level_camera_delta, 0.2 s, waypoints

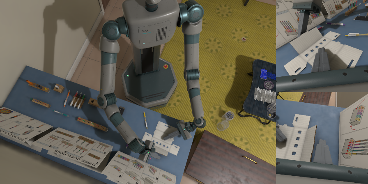R 76 1531 76, 53 82 -22, -39 0 -92, 0. L 133 1534 200, -84 42 -34, -37 2 93, 0. Base. Camera 1552, -4 94 33, 100 4 0

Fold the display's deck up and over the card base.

R515507532500500500500 L500516503503500496500 B500500500
